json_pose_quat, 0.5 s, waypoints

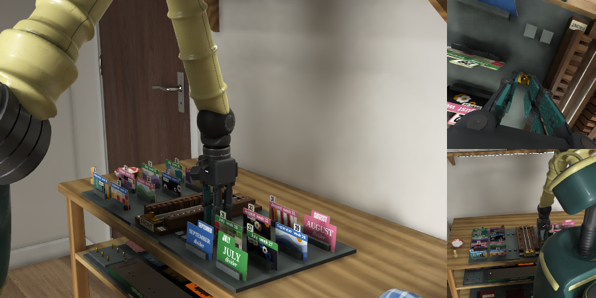R 636 -222 40, 0 1 -100, 36 93 1, 22. Camera -486 -1029 541, 80 56 -24, 57 -82 -2
{"arm": {"position": [0.636, -0.222, 0.040], "rotation": [0.000, 0.181, 0.983, 0.003], "gripper": 0.022}}

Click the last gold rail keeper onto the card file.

{"arm": {"position": [0.637, -0.223, 0.040], "gripper": 0.006}}
